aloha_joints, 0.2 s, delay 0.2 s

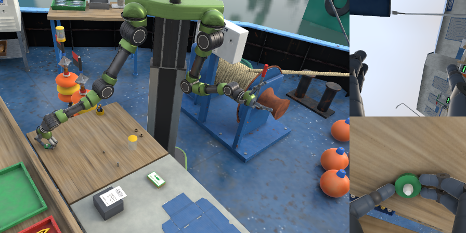R joints 51 28 49 -37 -57 -111, 402 -706 801, 1 1 -100, 26 97 1, 35, tips 0 -27 129, 12 25 130, -12 26 130. L joints 44 -20 141 1 -35 -1, 402 523 1299, 59 55 59, 43 40 -81, 126, tips 0 75 145, 12 -74 147, -12 -74 147. Torso joints 706. Base. Camera 1721 -59 2178, -78 6 -63, 0 100 10
[0.761, -0.355, 2.460, 0.016, -0.607, -0.014, 1.00, 0.000, 0.075, 0.145, 0.012, -0.074, 0.147, -0.012, -0.074, 0.147, 0.891, 0.494, 0.860, -0.651, -1.003, -1.938, 0.28, 0.000, -0.027, 0.129, 0.012, 0.025, 0.130, -0.012, 0.026, 0.130, 0.706, 0.000, 0.000, 0.000]

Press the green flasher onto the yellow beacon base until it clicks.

[0.760, -0.355, 2.461, 0.014, -0.608, -0.012, 1.00, 0.000, 0.075, 0.145, 0.012, -0.074, 0.147, -0.012, -0.074, 0.147, 0.892, 0.495, 0.852, -0.647, -1.001, -1.939, 0.14, 0.000, -0.020, 0.126, 0.012, 0.020, 0.129, -0.012, 0.020, 0.129, 0.706, 0.000, 0.000, 0.000]
